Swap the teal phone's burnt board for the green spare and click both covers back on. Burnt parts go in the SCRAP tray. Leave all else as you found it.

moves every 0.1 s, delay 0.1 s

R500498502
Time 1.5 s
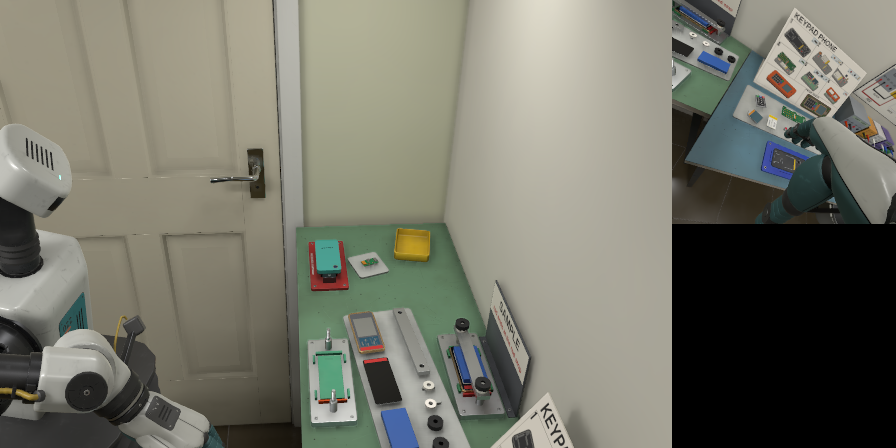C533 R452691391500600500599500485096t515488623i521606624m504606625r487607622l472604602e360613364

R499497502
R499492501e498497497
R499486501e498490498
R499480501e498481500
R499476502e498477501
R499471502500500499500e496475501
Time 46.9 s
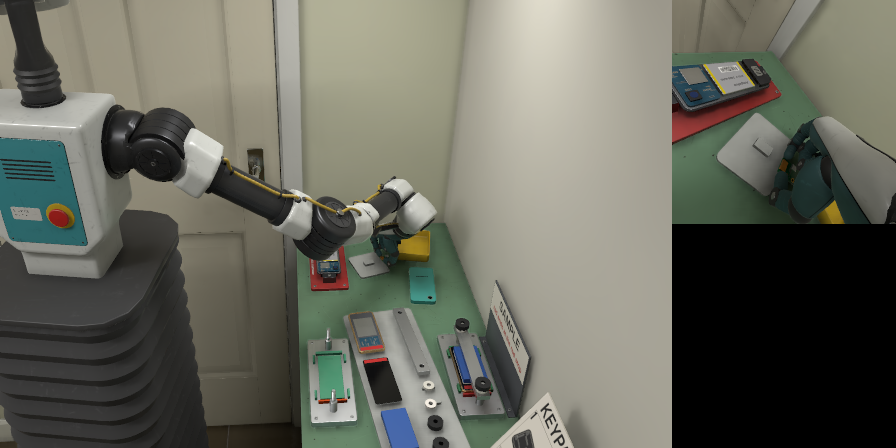C533 R533742581500600500454500589008t518531606i518563607m506545565r490542558l478541552e496667505

hold
hold
R491497498
R484496496
R477496494
R476497494
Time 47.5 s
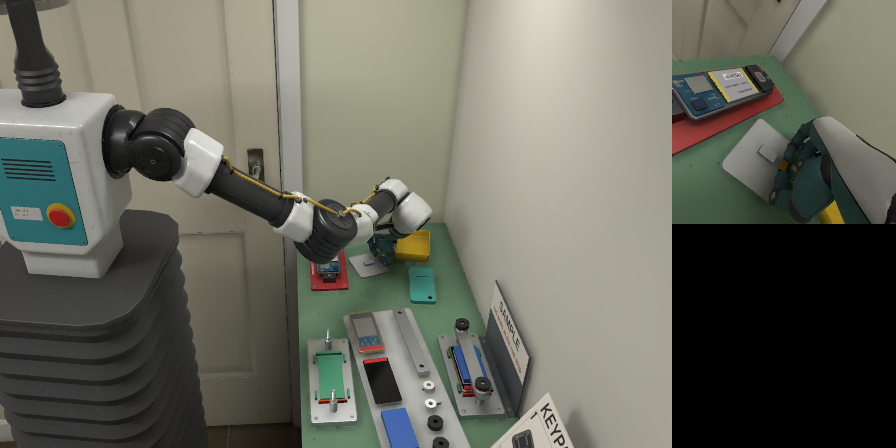C533 R529741580500600500454500589008t518531606i518563607m506545565r490542558l478541552e497666499

R475500495
R478501496
R486501498
hold
hold
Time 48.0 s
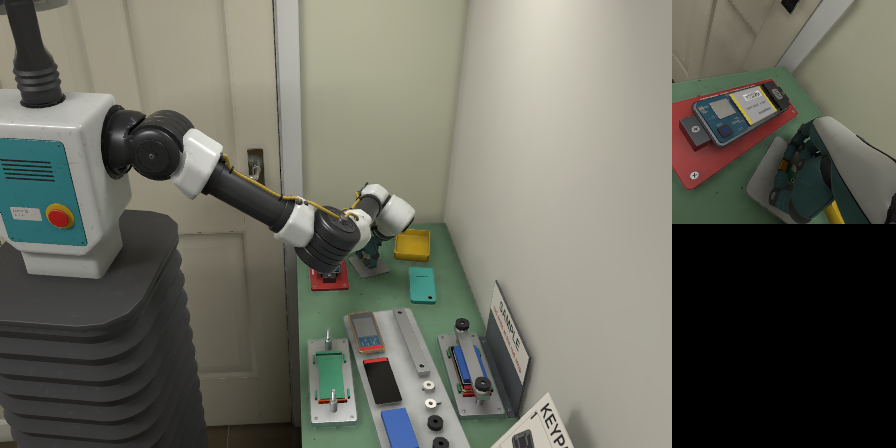C533 R521742578500600500454500589008t518531606i518563607m506545565r490542558l478541552e497665493

hold
Rt499504498r500501500
hold
hold
R499500499
R499501499
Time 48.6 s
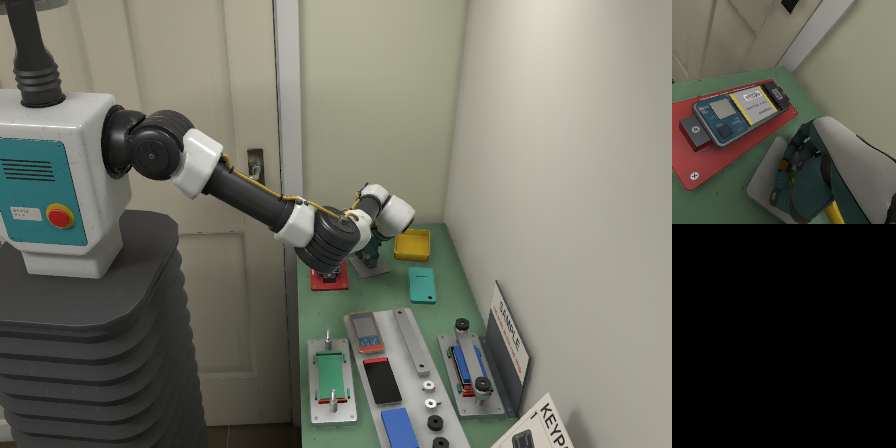C533 R521742578500600500454500589008t517531606i518563607m506545565r490542558l478541552e497665493

R499502500
R499501500
hold
hold
hold
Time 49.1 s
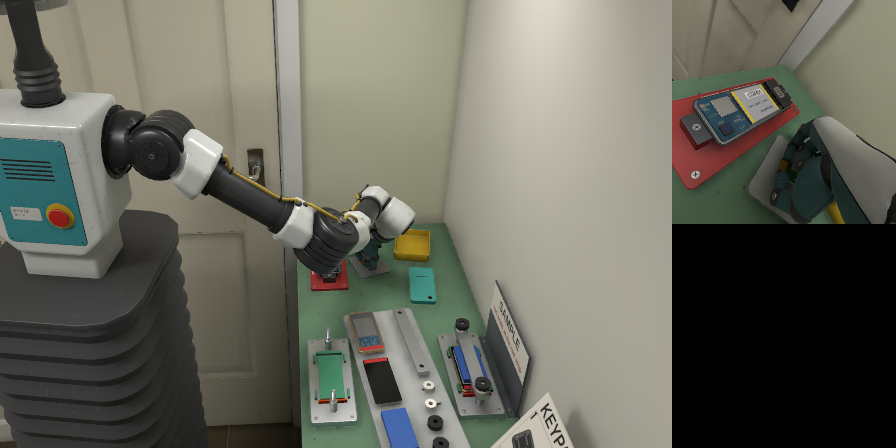C533 R521743578499600500454500589008t517531606i518563607m506545565r490542558l478541552e497666493

Rt500503499i500497499
Rt500501500i500499500
Rt500499500i500501500
Rt500496500i500503500
Rt499494500i499506500
Rt499492500i499508500m500499504r500498503l500498502
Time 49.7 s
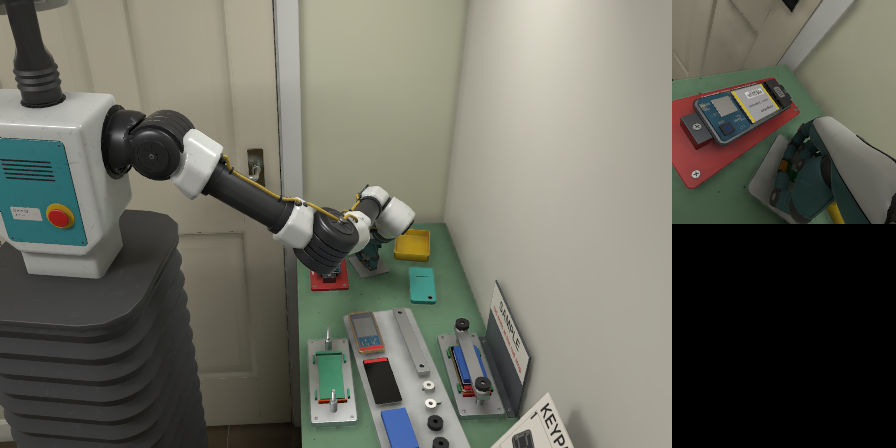C533 R521743578500600500454500589011t517529606i518565608m506545565r490542558l478541552e497666493

Rt500494501m500500506r500499504l500498503
Rt500496500m500500506r500500504l500499502
Rm500500505r500500504l501500502
Rm500499504r500500503
Rl500500502
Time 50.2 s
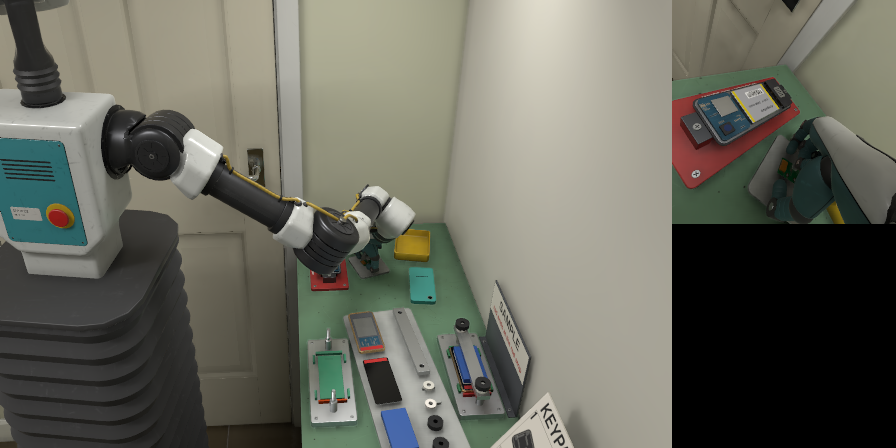C533 R521743578500600500454500589022t516521606i517572608m506544572r490541563l478540555e497666493

Rr500500502l500500502
hold
Rl500500502
R499494500t499490506i498510506r500499501
R499485500
R498475501500502500500l501500501
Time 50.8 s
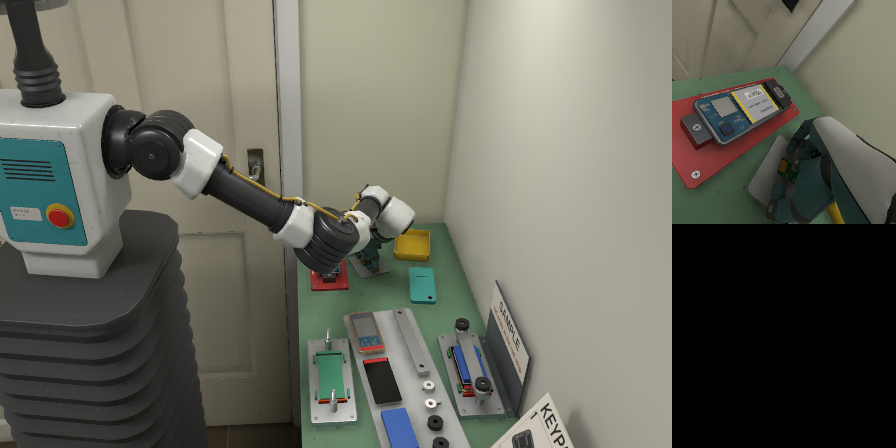C533 R521742578500600500454500589032t515514611i515580613m506543574r490540566l478539559e498665493

R496468502500507500500
R494470502500512500500t499499501
R491478503500517500500t500500501
R490488504500520500500
R489495505500521500500
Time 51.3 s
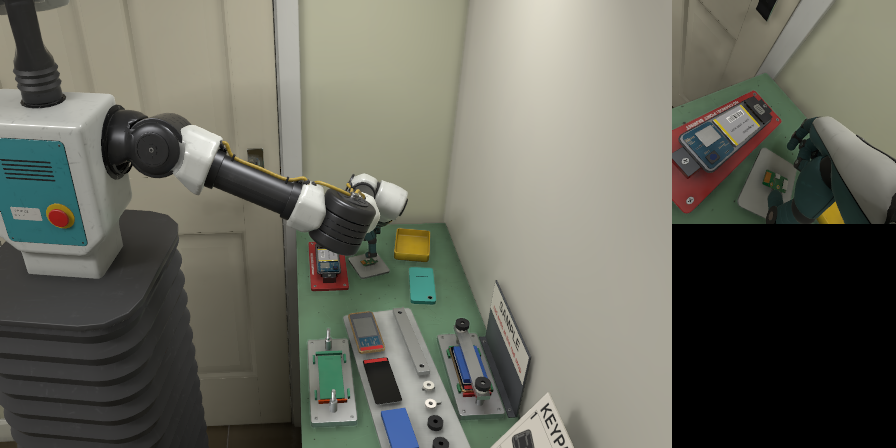C533 R519731579500600500472500596036t515511613i515582614m506543574r490540566l479539559e504650487

R490498505500521500500
R489499505500521500500t500500499
R490499505501521500500
R489499505501521500500
R490499505500521500500
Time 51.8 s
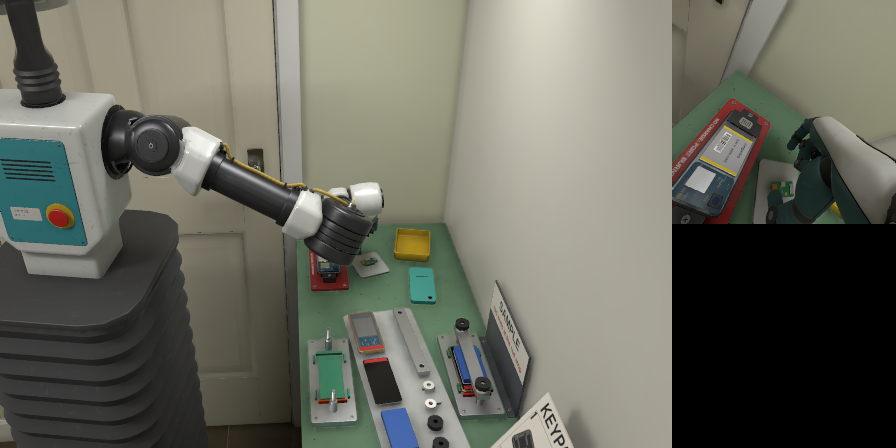C533 R514731581500600500506500600036t515511612i515582614m506543574r490540566l479539559e501656482

R490498505500521500500
R490499505500521500500
R490499505500521500500
R491499505500521500500
R491498505500521499500
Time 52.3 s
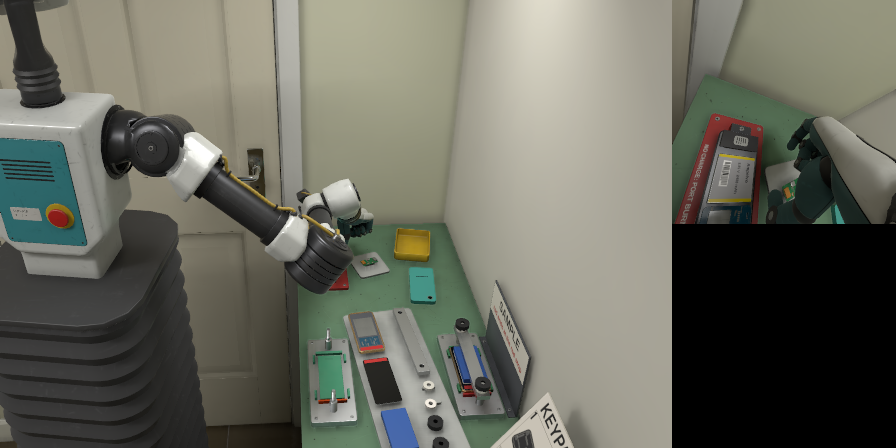C533 R510731584499600500539500592036t515511612i515582614m506543574r490540566l479539559e492671481

R490499505500521499500
R489499505500521500500
R490500505500520500500
R491499505500520500500
R491500506499520499500
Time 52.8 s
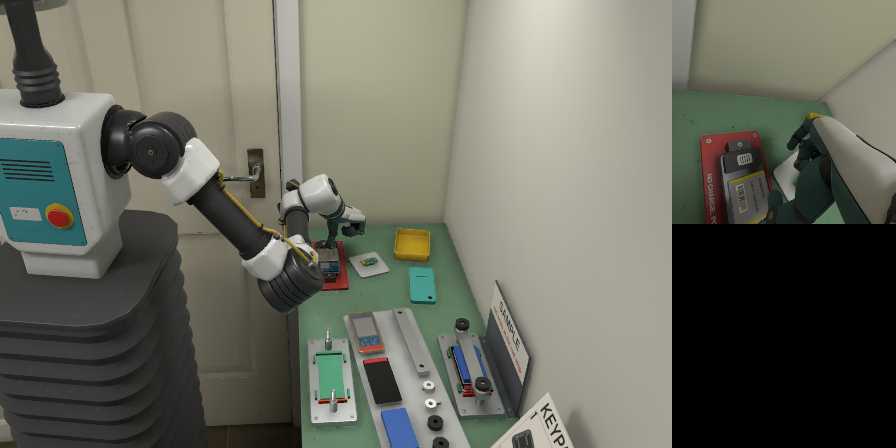C533 R506731586499600501568500574036t515511612i515582614m506543574r490540566l479539559e478685487

R491499506499521499500
R490499505500521500500
R490499505500521500500
R490499505500521500500
R490500505499520500500
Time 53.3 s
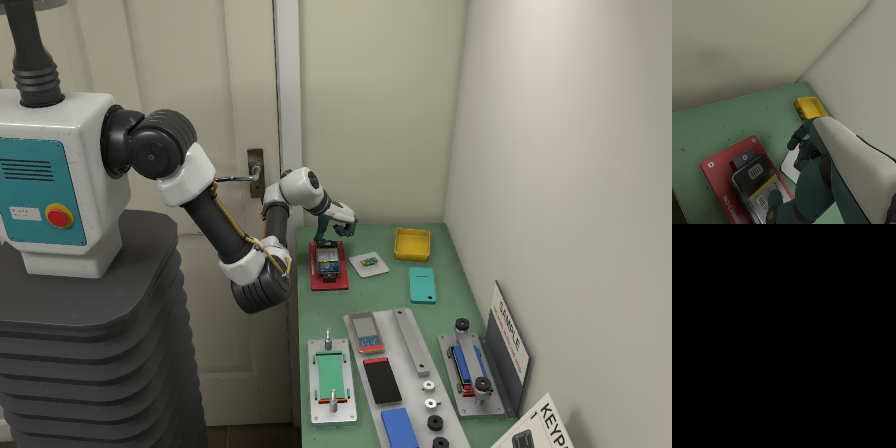C533 R502731588500600501589500546036t515511612i515582614m506543574r490540566l479539559e463695498

R491499504500520500500
R491499505500520500500
R491499505500521499500
R490499505499520499500
R491499503499516500500
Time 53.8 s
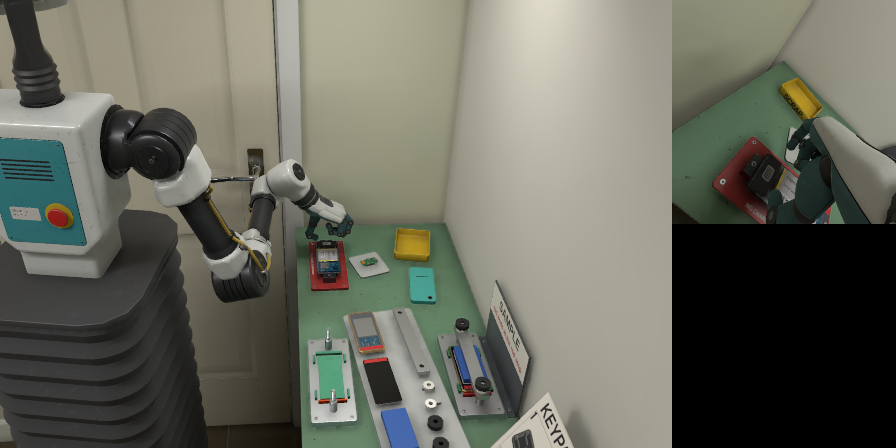C533 R498731590500600501599500514036t515511612i515582614m506543574r490540566l479539559e452698510

R495498502500509500500
hold
hold
hold
hold
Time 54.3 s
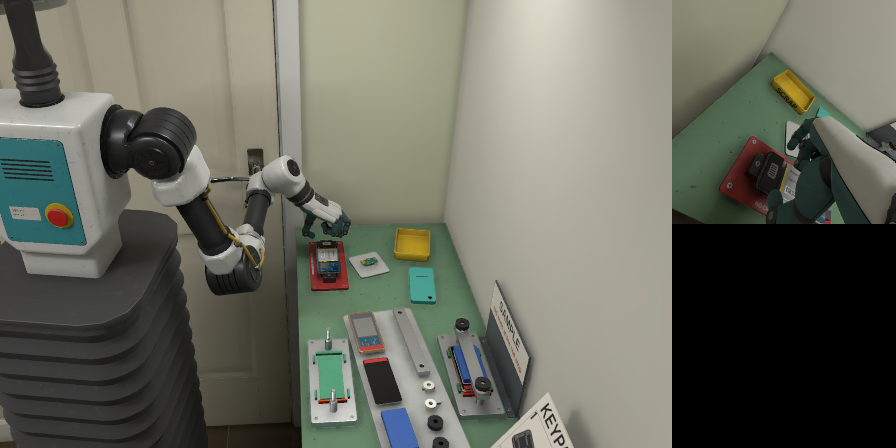C533 R497731591500600500600500506036t515511612i515582614m506543574r490540566l479539559e450699513

hold
R499499500
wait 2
R500508500
R500516500
R499519500499500500500
R499513500t501505495i502495494
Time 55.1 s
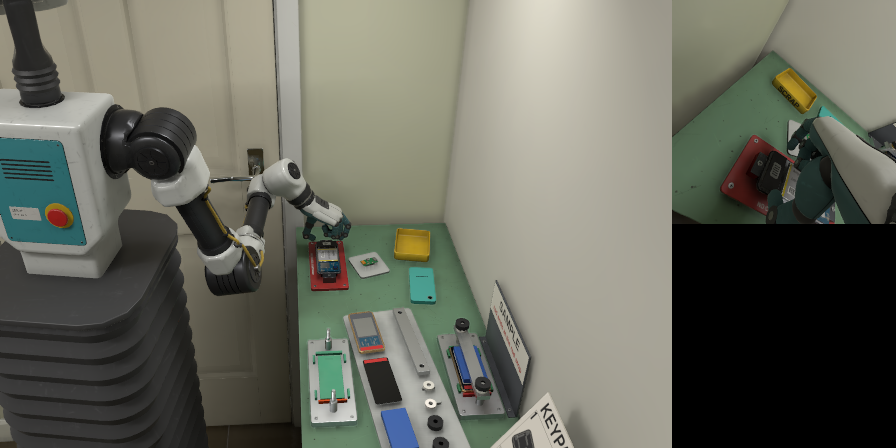C533 R497735591500600500600500507036t515511612i515582614m506543574r490540566l479539559e450699512

R499507500
R499503500t501505495i501496495
Rt499500500i499501500
Rt500504500i500497500m500500499r500500499l500500499
R500499500m500500498r500500498
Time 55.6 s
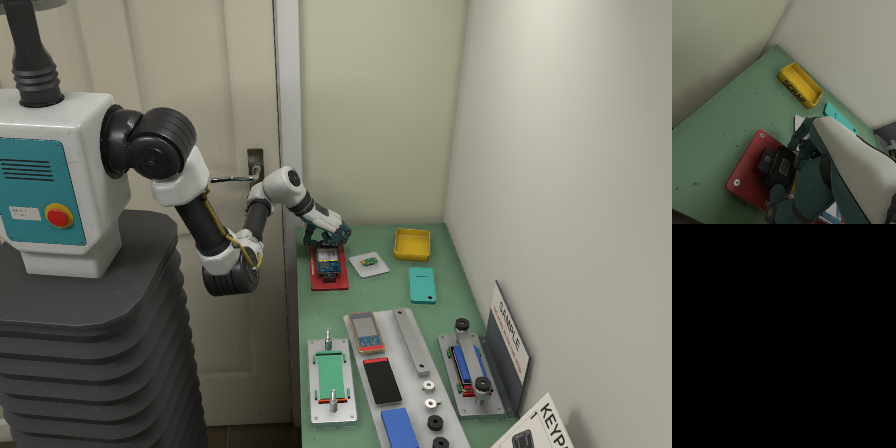C533 R497738591500600500600500507030t516516608i516578608m506543573r490540566l479539559e449699512

Ri501495499l500500498
Rt500504499m500500498r500500498
Ri500497499
R499498500
R499497500
hold
R500497500
hold
R500497500t501505499i501496499
Rr500501499
R499497500t501506498i501495498m500500499l500500499
Rt500507498
Rt500508498i500494498r500500499
Rt500508498i501493498m500500499r500500499
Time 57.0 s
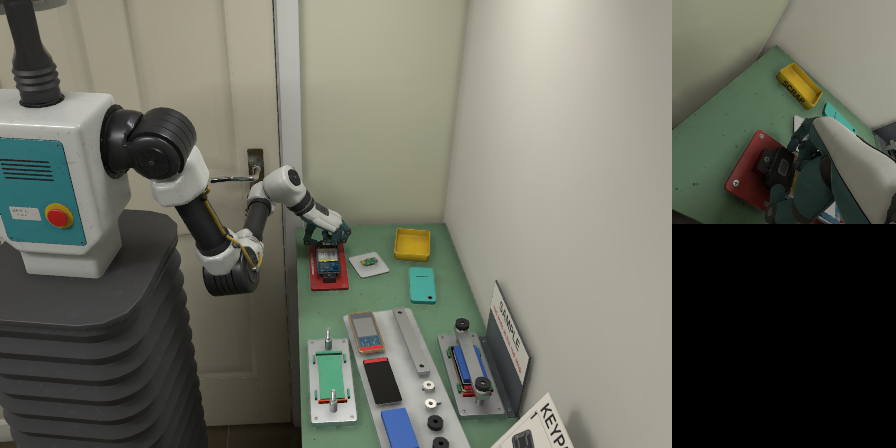C533 R497738591500600500600500507029t516516608i516577608m506543570r490541562l478539556e449699512

Rt500509498i501492498l501500499
R500496500i501491497m500501499r500500499
Rt500510497
hold
Rt501512497i502490497m500500499r500501499l500501499
hold
Rt501513496i502488496m500500498
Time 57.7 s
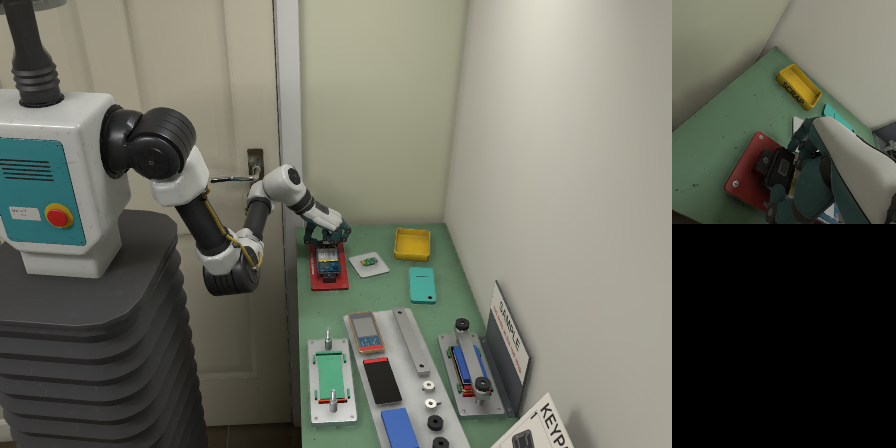C533 R497737591500600500600500507029t516516608i516577608m506544569r490541561l479540555e449699513

hold
Rt501514496i502487496r500500499l500500499
hold
Rt501516495i502486495
R499498500
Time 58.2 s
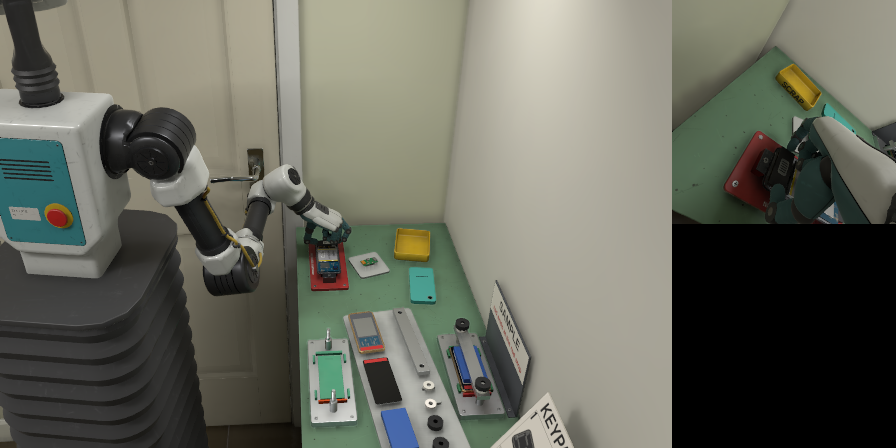C533 R497737591500600500600500507029t516517608i517577608m506544567r490541560l478540554e449699513

Rt501517495i502484495m500500499r500500499
hold
R499498500t501518494i503483494l500500499
R499497499
Rt501519494i503482493m500500499r499501499l500501499
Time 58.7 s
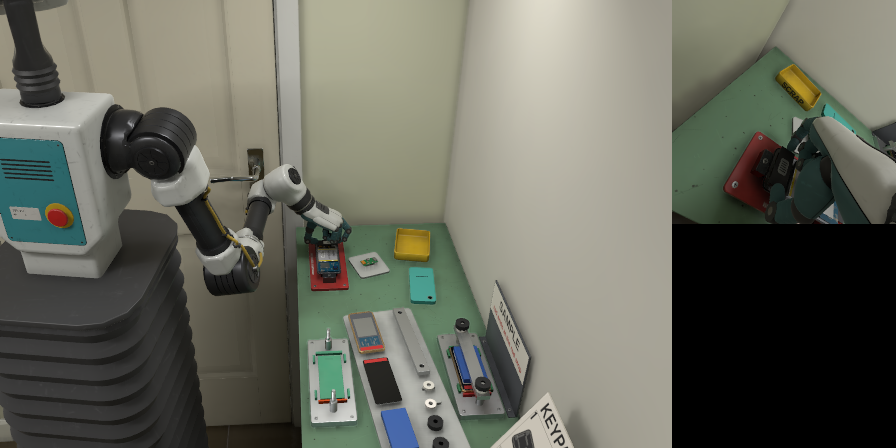C533 R498737591500600500600500507028t517517608i517577608m506544566r490541559l478540553e449699513

R499496499t501519493i502481492
R499495500
R499494500t501521493i502480492m500500499r500500499
R499494500
R498494500t500522492i503478491m500501499l501500499
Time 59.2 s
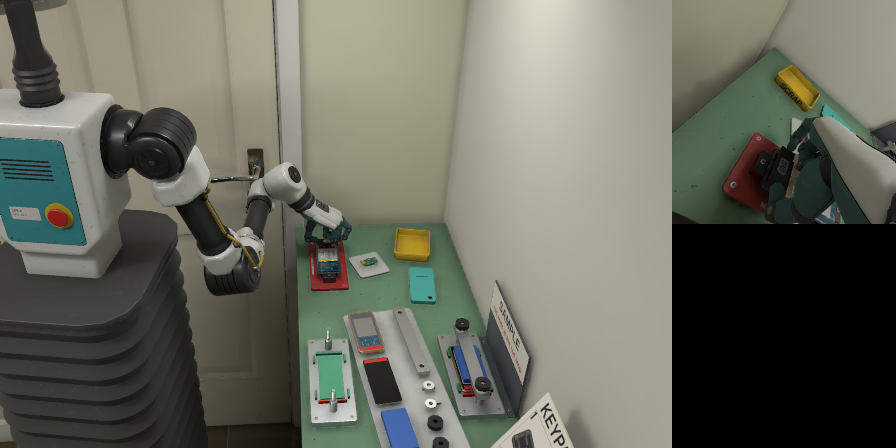C533 R498736591500600500600500507028t517517608i516578608m506544565r490542558l478541553e450699513

R499494500
R499494500t501523491i504477490m500501499r500501499
R499495500
Rt500524490m500500499r500501499l500500499
hold
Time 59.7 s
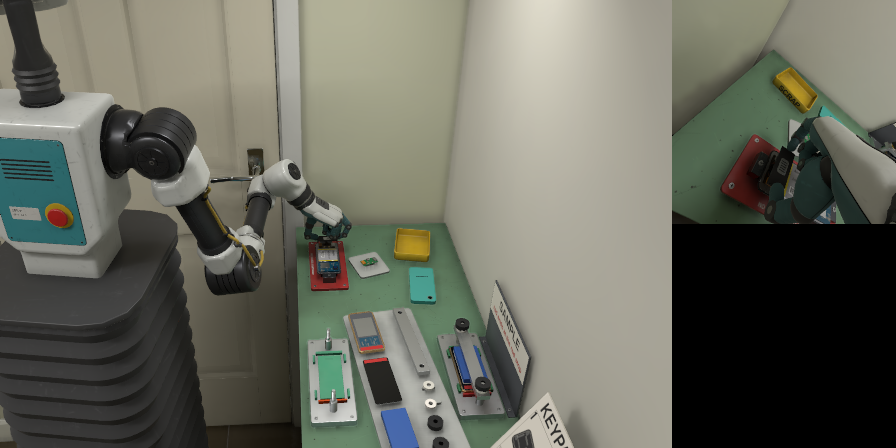C533 R497734591500600500600500507029t518517609i517577608m506545564r490543557l479541552e450699513

hold
R499496493500495500500t500520492i503480492m500500499r500500499
R500495485500491500500t499517493i502483494
R501495476500486500500t499514494i501485495l500501500
R501497472500484500500t499513495i501487496
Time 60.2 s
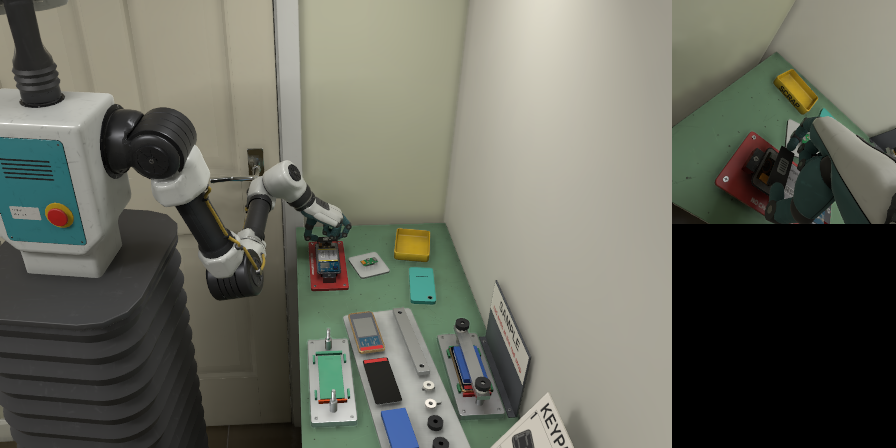C533 R498733587500600500599500516028t517518608i517578608m507545562r490543556l478542551e453699506

R500501473500484500500t499511496
R499505479501487500500t499510496i502488496
R499508488i501489496
R499508496500497500500t500509497
R499505500
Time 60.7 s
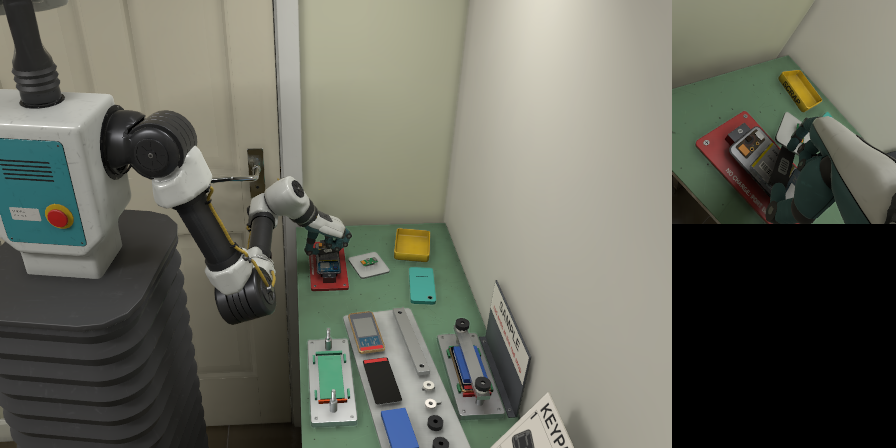C533 R498735578500600501594500533029t516518608i516578608m507545562r490543556l478542551e459697491

R499502501
Ri502490497
hold
Rt500508497
R499498500t500504499i500495499
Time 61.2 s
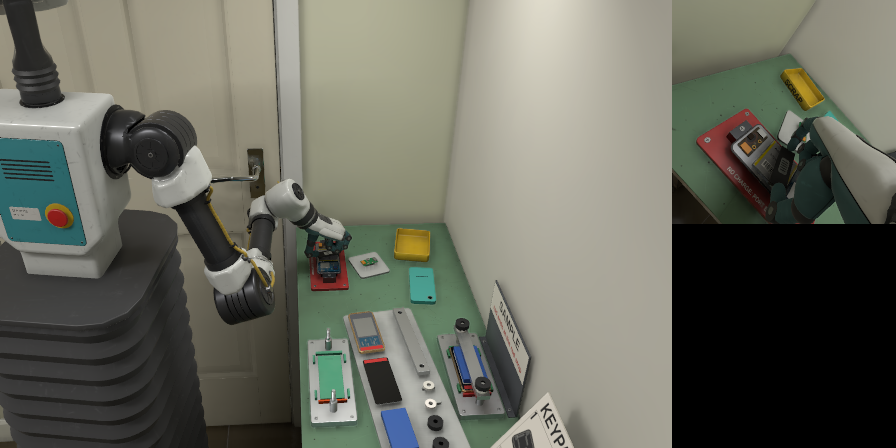C533 R498736578500600500594500533029t516518607i517578608m507545562r490543556l478542551e458697491

R499496501t500500501i499500500
Rt500498501i499502504
Rt499496503i499504507
R499498500t499494504i500503504m500499502r500499502l500499501
Rm500499507r500498504l500499503
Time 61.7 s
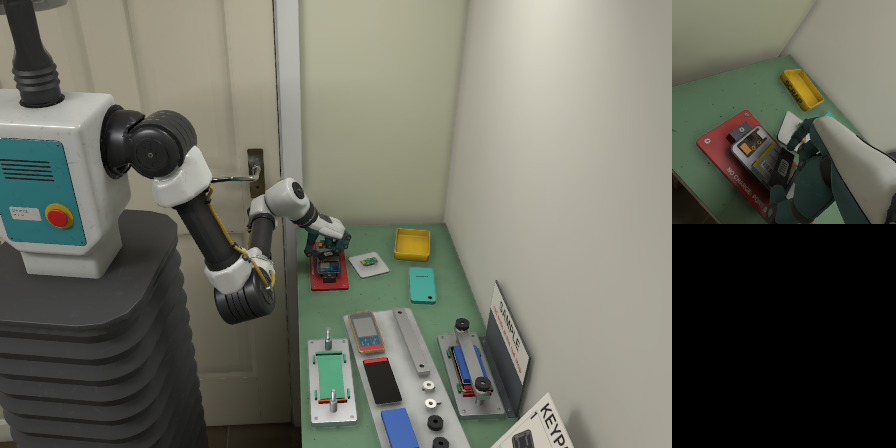C533 R498736578500600500594500533034t515514610i515582614m507545563r490543556l478542551e459697491

Ri500500499m500499508r500499503l500499504
R499498501500501500500t501504496i500497494m500499510r500498508l501498508
R499493505500503500500t500504499i500498500m500500506l501498506
R499489510500506500500t500507498i500495500m500500501r500500504l501499503
R498490519500511500500t500500501i500499500m500500501r500500502l501500501
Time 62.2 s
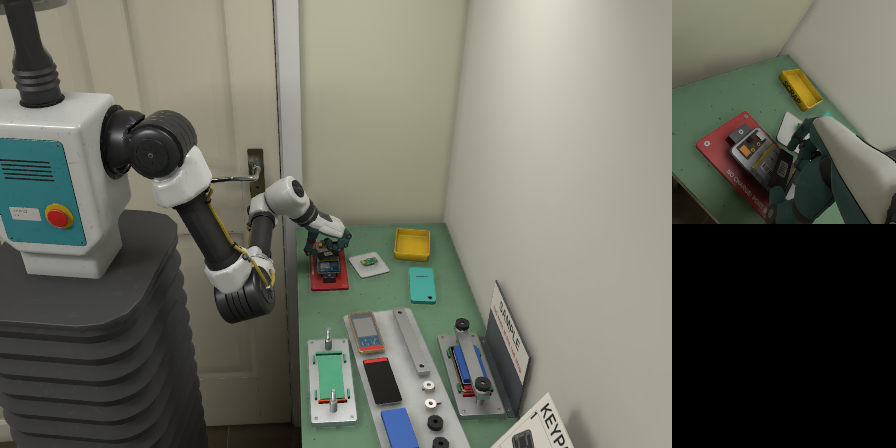C533 R498734580500600500595500530030t515516610i515579612m507544574r490540565l478539559e458697494

R497495525500515500500t500503500i500496497m500500499r500500499l500500499
R497499529500517500500t500505499i501494496m500500497r500500497l500500497
R497500525500515500500t500508498i501493497m500500497r500500497l501500497
R498499516500510500500t500498499i500502499m500500502r500500502l500500502
Rt500495498i499506500r500500502l500500502
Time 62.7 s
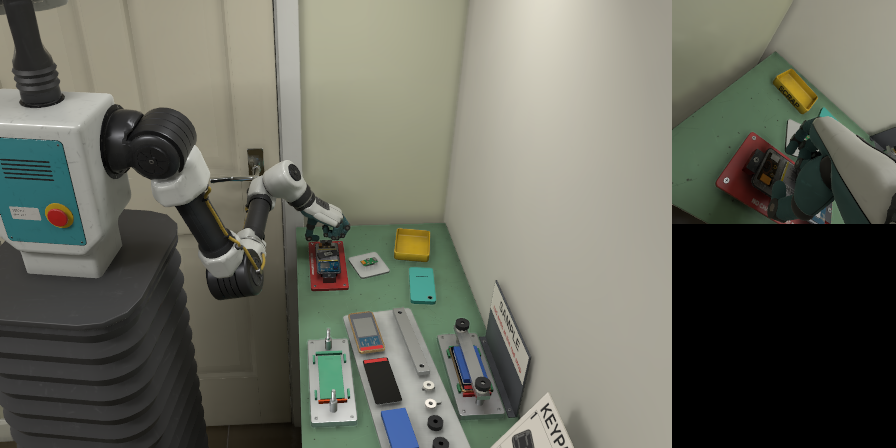C533 R497733591499600500600501508021t515522609i517572608m507543571r490540563l479539557e450699512

R500498500r500500502
Ri500503499r500500501l500500501
hold
R499502500
R499510500500500499500
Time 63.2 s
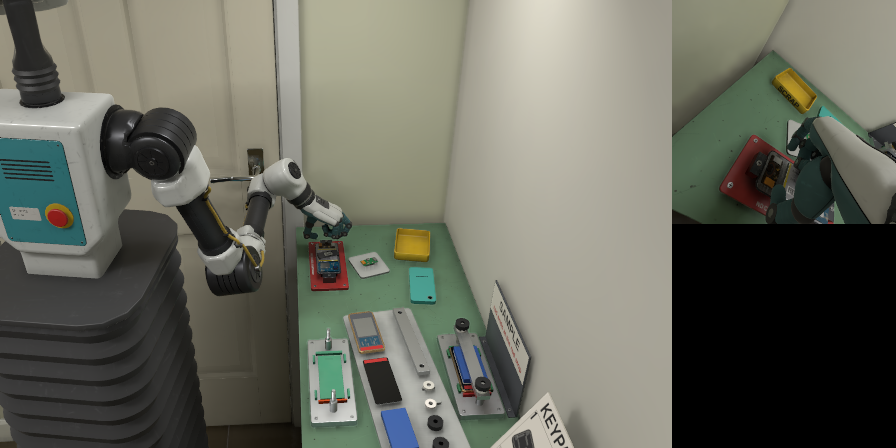C533 R497733591500600500600500507029t515516607i516578607m507544574r490540566l478539559e450699512

R498515500
R498514499
R499509499
hold
hold
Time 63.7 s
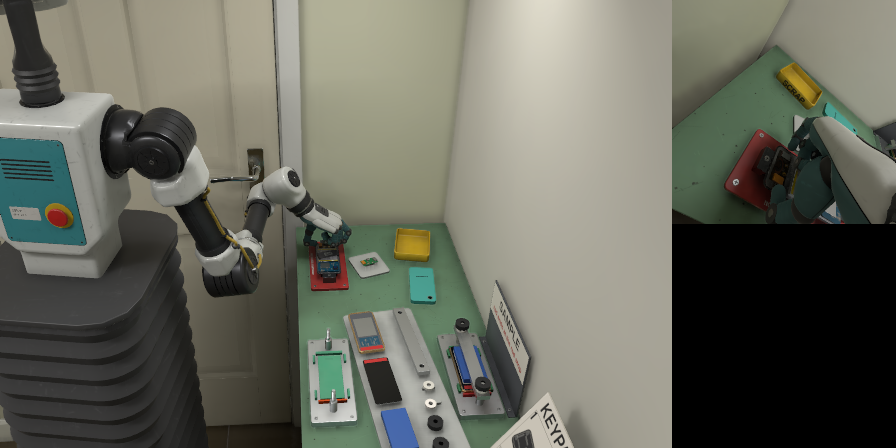C533 R497739591500600500600500507029t515516607i516578607m507544574r490540566l478539560e449699512

hold
Rt501504499i500495500
hold
Rt501504499
Rt501504500i501495500
Ri501495500
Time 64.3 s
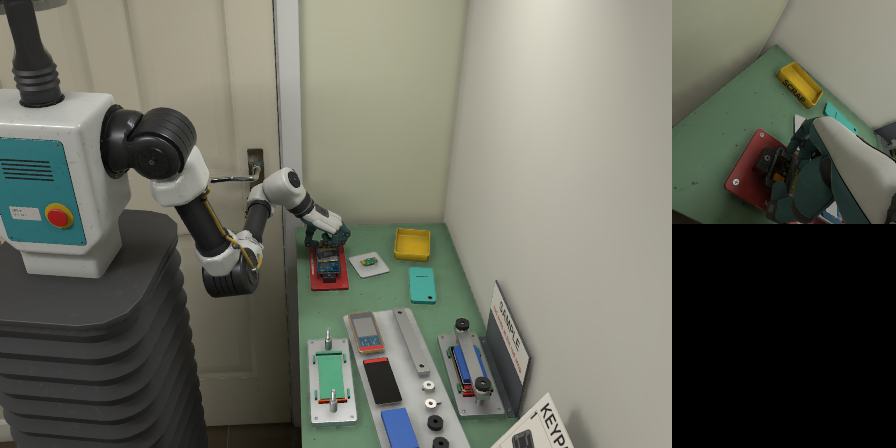C533 R497739591500600500600500507022t517521606i517572607m507544574r490540566l478539560e449699512

hold
Rt500500499i500499499
Rt499503499i500497499m500500497r500501498l501500498
Rt499504498i500496498r500500497
Rt500507499i501494499m500500497l501500497
Ri501493498m500500497r500500497
Rm500500497r500500497l501500497
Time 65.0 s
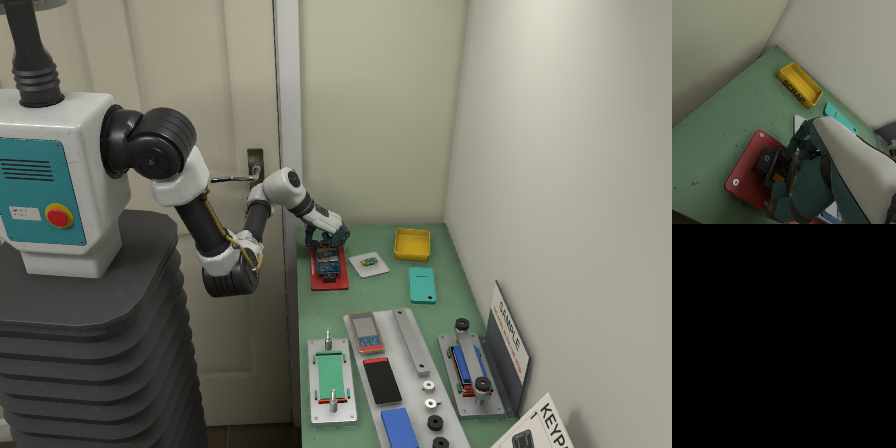C533 R497739591500600500600500507022t516521607i517572608m507544571r490540563l479539557e449699512

Rt501507498m500500497r500500497
R499498500m500500497r500500497l500500498
R499492500m500500497r500500497l500500498
R501486501499499500500
R511480503500495499500m500500497r500501498l500501498
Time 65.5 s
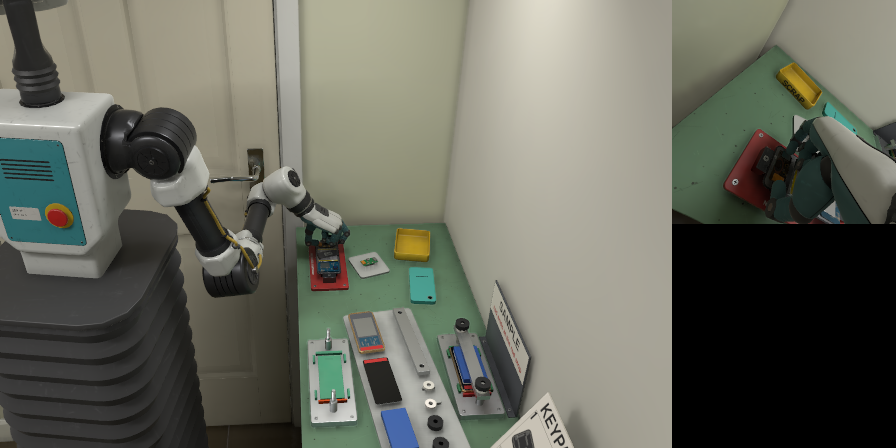C533 R497737591500600500600500507022t517521607i517572608m507544566r491540558l479539553e450699512

R524481504500489499500
R537486505500484500500
R545493506499481500500t500507498m500501498r499501499l500501499
R549497507500479500500
R549498508500478500500
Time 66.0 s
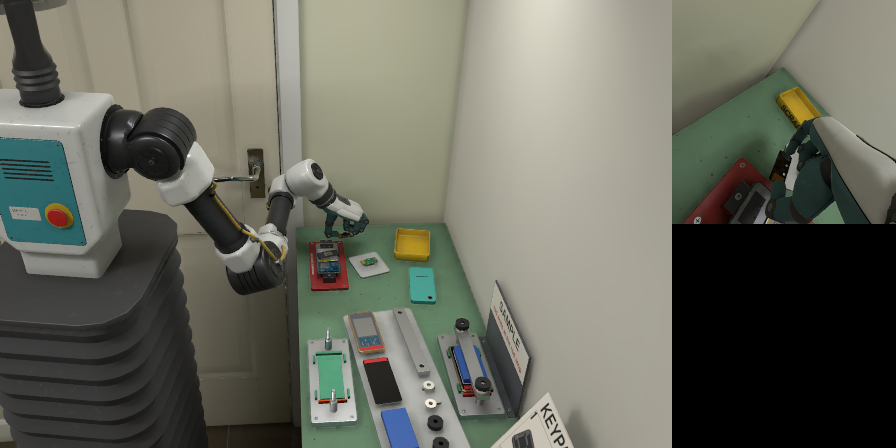C533 R515732593501600499595500532022t517521607i517572608m507545563r490541557l478541551e466693509

R549497508500478500500r500502499l500501499
R548497508501479500500
R549497507501479500500
R549498507501479500500
R550499507500479499500
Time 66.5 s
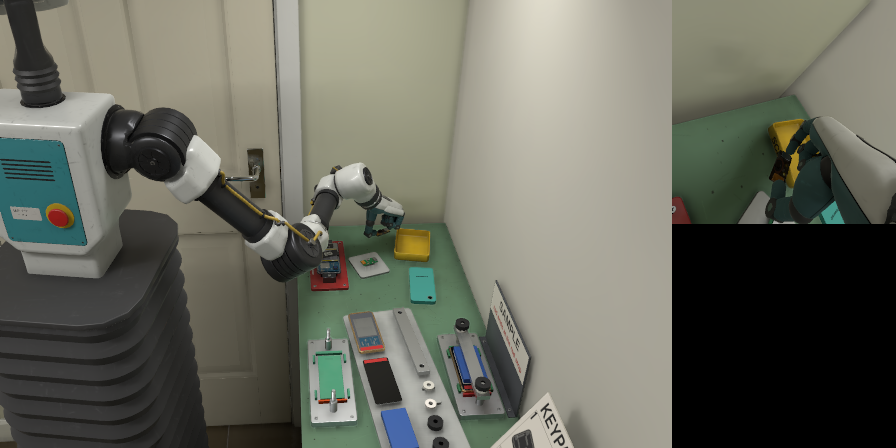C533 R538732597500600499578500562022t517521607i517572608m507545562r490543556l478542551e482682509

R546501507500480499500
R534509506500485499500
R519516503501491500500
R506515501
hold
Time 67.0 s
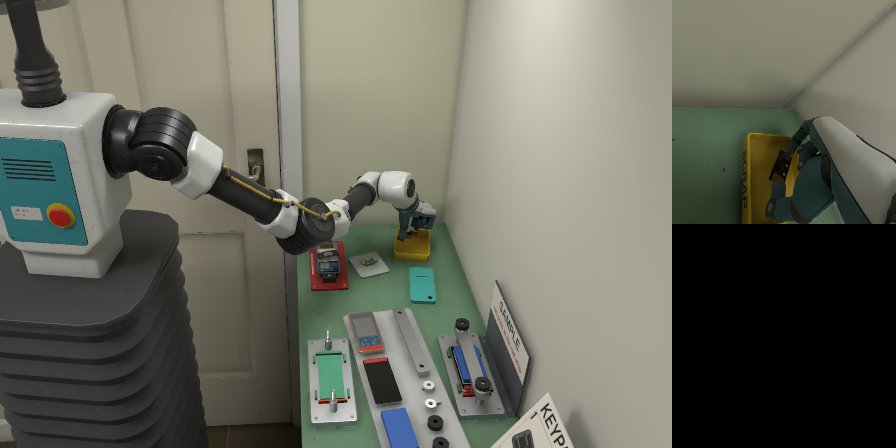C533 R553737600500600500563500578022t517521607i517572608m507545562r490543556l478542551e485675520

R498499499500500499500
hold
hold
R498508500
R498516500
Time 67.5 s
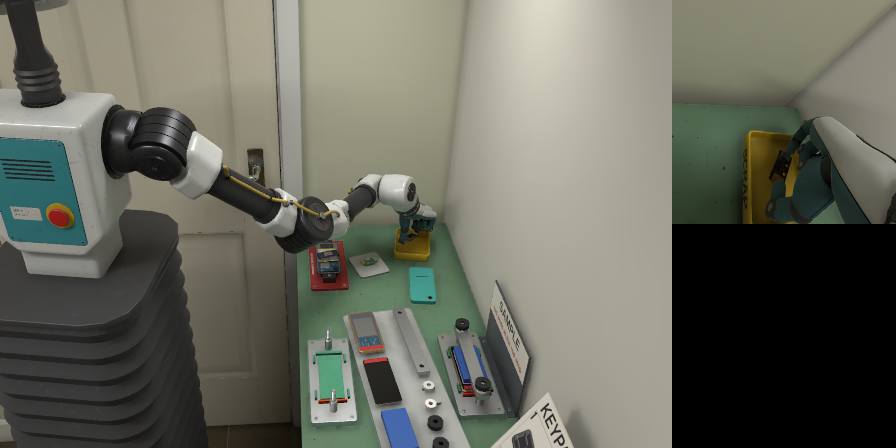C533 R553738599501600500563500578022t517521607i517572608m507545562r490543556l478542551e485676521

R498519500
R499514499
R498507499
R498502499
hold
